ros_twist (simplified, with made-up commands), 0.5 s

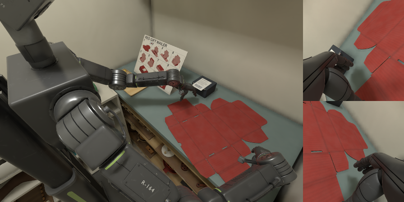R 544 -480 860, 5 -2 -100, 93 38 4, 81, tips 13 -10 103, 18 89 104, 3 90 105, -11 90 102, -24 88 86. L 624 -45 858, 5 2 -100, -97 25 -5, 81, tips 13 10 103, 18 -89 104, 3 -90 105, -11 -90 102, -24 -88 86. Base. Camera 81 -471 1488, 39 60 -70, 80 -59 -6

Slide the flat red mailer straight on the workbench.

right_twist: {linear: {x: 0.002, y: 0.001, z: -0.029}, angular: {x: 0.00, y: 0.00, z: 0.00}}
right_gripper: {position: 0.081}
right_thumb: {thumb_x: 0.000, thumb_y: 0.000, thumb_z: 0.000}
right_index: {index_x: 0.000, index_y: 0.000, index_z: 0.000}
right_middle: {middle_x: 0.000, middle_y: 0.000, middle_z: 0.000}
right_ring: {ring_x: 0.000, ring_y: 0.000, ring_z: 0.000}
right_little: {little_x: 0.000, little_y: 0.000, little_z: 0.000}
left_twist: {linear: {x: 0.001, y: 0.000, z: -0.029}, angular: {x: 0.00, y: 0.00, z: 0.00}}
left_gripper: {position: 0.081}
left_thumb: {thumb_x: 0.000, thumb_y: 0.000, thumb_z: 0.000}
left_index: {index_x: 0.000, index_y: 0.000, index_z: 0.000}
left_middle: {middle_x: 0.000, middle_y: 0.000, middle_z: 0.000}
left_ring: {ring_x: 0.000, ring_y: 0.000, ring_z: 0.000}
left_little: {little_x: 0.000, little_y: 0.000, little_z: 0.000}
cmd_vel: {linear: {x: 0.000, y: 0.000}, angular: {z: 0.000}}
